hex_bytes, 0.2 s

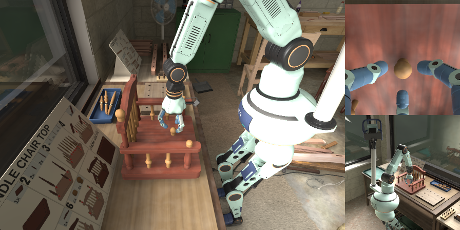R 13 537 631, 0 100 0, -47 0 -88, 47, tips 0 -31 147, 27 16 147, -28 16 147. Base. Camera 633, 1 61 79, 100 -1 0

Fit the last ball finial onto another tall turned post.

8068018D7800800800BB28008378007D97E980081F7F6800800800800
